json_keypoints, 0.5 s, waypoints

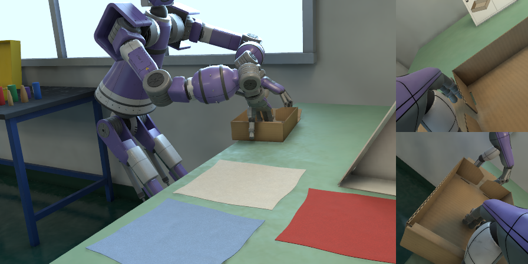R 552 -139 822, 2 -7 -100, -6 100 -7, 96, tips 15 -12 123, 21 106 124, 4 106 126, -13 107 121. L 529 87 839, 3 1 -100, -99 -14 -3, 72, tips 15 -4 125, 21 -91 126, 4 -90 126, -12 -90 122. Base. Camera 1123 -1445 1228, -51 82 -27, 86 51 -8
{"right": {"points": [550.0, -130.4, 941.4, 555.8, -196.9, 826.1, 548.6, -81.4, 817.5], "thumb": [15.2, -12.0, 122.8], "index": [21.3, 105.8, 123.8], "middle": [4.1, 106.4, 125.6], "ring": [-12.8, 107.0, 121.5]}, "left": {"points": [525.5, 85.8, 958.9, 484.0, 80.4, 837.4, 574.7, 93.2, 840.4], "thumb": [14.7, -4.0, 124.9], "index": [20.7, -90.9, 126.2], "middle": [4.2, -90.4, 125.7], "ring": [-12.3, -89.8, 121.9]}, "base": [0.0, 0.0, 0.000]}

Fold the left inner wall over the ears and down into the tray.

{"right": {"points": [550.1, -126.8, 931.9, 555.3, -197.2, 818.9, 547.7, -82.1, 806.3], "thumb": [15.1, -11.5, 123.0], "index": [20.7, 106.4, 123.6], "middle": [1.1, 113.3, 124.3], "ring": [-12.8, 107.2, 121.4]}, "left": {"points": [531.1, 46.0, 958.3, 477.5, 38.8, 836.5, 592.3, 55.0, 840.2], "thumb": [16.1, 25.2, 116.7], "index": [21.4, -118.0, 118.9], "middle": [4.2, -110.0, 123.8], "ring": [-12.3, -111.3, 119.9]}, "base": [0.2, 0.1, 0.000]}
